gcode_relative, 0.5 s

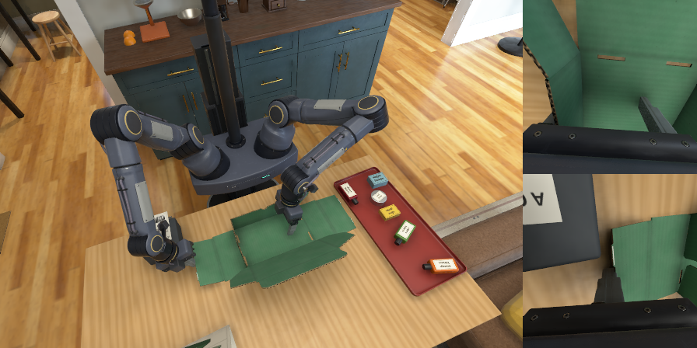R 438 -297 20, 0 33 -95, 1 95 33, 0. L 409 44 15, 3 -16 -99, 100 1 3, 89. Base. Camera 849 -152 901, -60 17 -78, 35 93 -6

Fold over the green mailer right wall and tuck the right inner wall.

T1 G91 G1 X-3.9 Y33.9 Z53.1 A12.3 B0.0 C0.0 S41.1
T2 G91 G1 X0.0 Y0.0 Z0.0 A0.0 B0.0 C0.0 S88.3
M100 (base) 0.0 -0.2 0.0
